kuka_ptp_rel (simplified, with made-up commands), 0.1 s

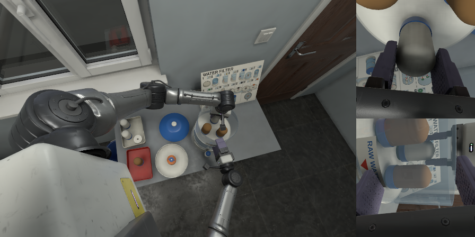R joints 12 3 -36 64 104 -42 -16, 445 85 1032, 27 95 -17, 5 17 98, 94. L joints 34 25 -49 71 41 -82 79, 536 222 1033, 0 0 -100, -74 68 0, 46. Torso joints 696. Base. Head 60 69. Camera 188 49 1820, 18 31 -93, 87 -50 0

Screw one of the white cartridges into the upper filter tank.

L: PTP_REL {A1 1.07, A2 0.70, A3 -2.32, A4 0.00, A5 1.55, A6 0.95, A7 -11.73}
L: GRIP(35.1)
